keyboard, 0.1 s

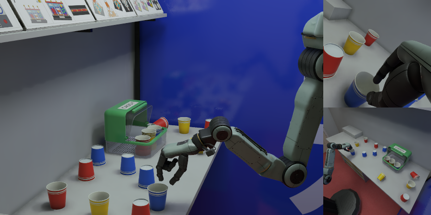R 24 627 1356, -26 97 3, -95 -26 17, 9, tips 20 36 149, 21 76 150, 8 52 89, -13 49 80. Base. Camera 742, 0 26 97, 100 -1 0

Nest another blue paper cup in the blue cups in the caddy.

> f8 x4 thumb 0 3 0 index 1 -4 0
